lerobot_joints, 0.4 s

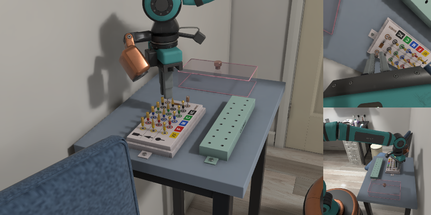R joints -43 7 102 0 70 -21, 544 444 56, 0 0 -100, -90 44 0, 14. Camera -24 1024 442, 63 -62 -47, -72 -69 -5
{"j1.pos": -42.6, "j2.pos": 7.4, "j3.pos": 102.2, "j4.pos": 0.1, "j5.pos": 70.3, "j6.pos": -21.3, "grip.pos": 13}

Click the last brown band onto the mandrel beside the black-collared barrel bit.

{"j1.pos": -42.5, "j2.pos": 7.2, "j3.pos": 101.7, "j4.pos": 0.2, "j5.pos": 70.9, "j6.pos": -21.4, "grip.pos": 13}
